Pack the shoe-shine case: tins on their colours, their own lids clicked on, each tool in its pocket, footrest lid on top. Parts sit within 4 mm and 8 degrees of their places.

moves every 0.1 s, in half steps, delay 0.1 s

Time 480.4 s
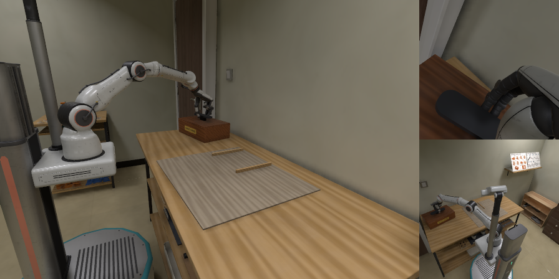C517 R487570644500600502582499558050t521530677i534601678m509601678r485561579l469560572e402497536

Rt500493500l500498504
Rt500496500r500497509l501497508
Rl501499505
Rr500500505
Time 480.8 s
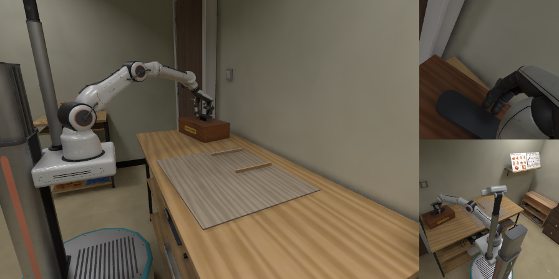C517 R488570644500600502582499558064t521524677i534608678m509609678r485558587l469556579e402497536

Rr500500503l501500502
Rr500500503l500500502
Rr500500503l500500502
Rr500500502l500500502
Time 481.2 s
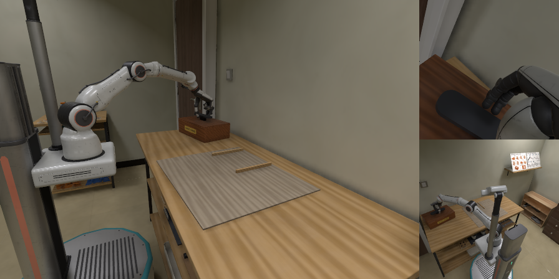C517 R487570644500600502582499558064t521524677i534609678m509609678r486558592l469556582e402497536

R498488497t500495500i500506500m499506500
R496472495t500489500i500511500m499511500r500499501l501499502
R489448486t500488500i500512500m500512500
R480426473
R467412460
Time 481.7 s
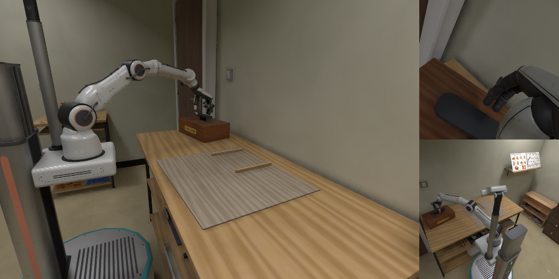C517 R487565643500600502582499558083t521515677i534619678m509619678r486557594l470555584e401495535

R459412448
R456424445
R458438447
R465456456
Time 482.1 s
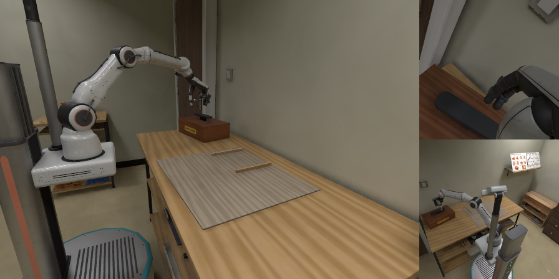C517 R479547633501600503582498558089t521511677i534622678m509622678r486557594l470555585e393479524

R477472470
R488488484
R494494492
hold
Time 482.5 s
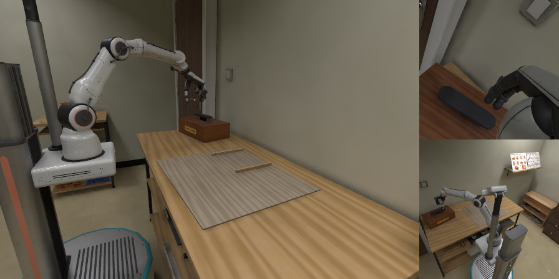C517 R473541627500600502582498558089t521511677i534622678m509622678r486557594l470555585e389473518

hold
hold
hold
hold
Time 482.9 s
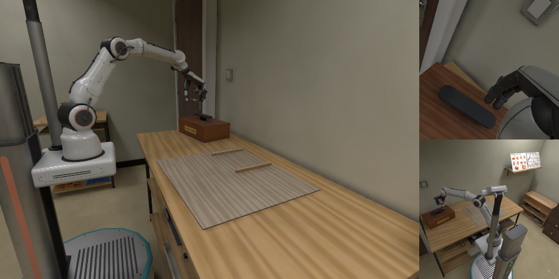C517 R473540627500600502582499558089t521511677i534622678m509622678r486557594l470555585e389473518

hold
hold
hold
hold
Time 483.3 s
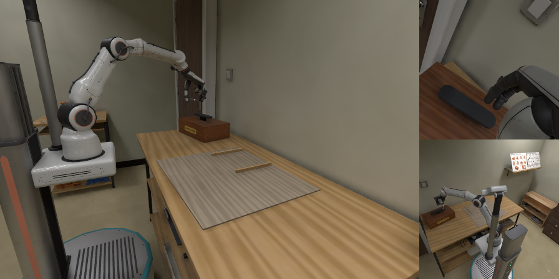C517 R473540626500600502582499558089t521511677i534622678m509622678r486557594l470555585e389473518

hold
hold
hold
hold
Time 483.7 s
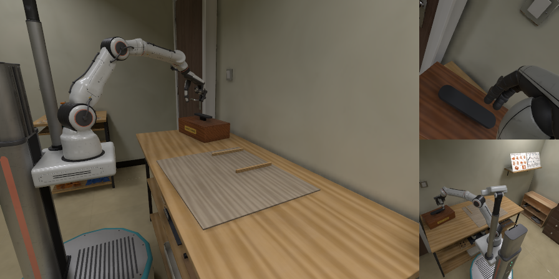C517 R473540626500600502582499558089t521511677i534622678m509622678r486557594l470555585e389473518

done
